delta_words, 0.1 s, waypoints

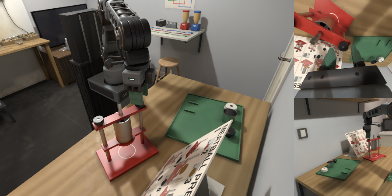R -36 303 436, 1 100 -1, 28 1 96, 43. Base. Camera 545, -2 58 81, 100 4 0

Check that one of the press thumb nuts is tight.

R left 2 down 17 away 2 B501500500
